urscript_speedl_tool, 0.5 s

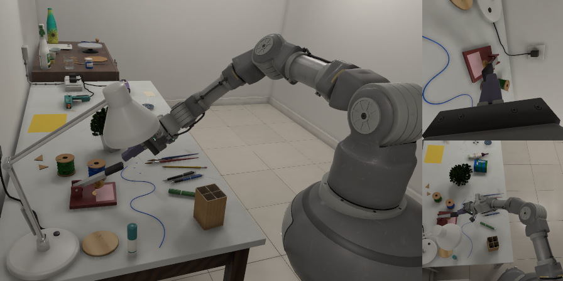R -218 543 970, -76 61 -23, -58 -79 -18, 0. Camera 1438, 4 43 90, 100 -9 0

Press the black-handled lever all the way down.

speedl(in_tool([0.002, 0.012, 0.049, 0.03, 0.00, 0.00]), a=5)
rq_move(255)
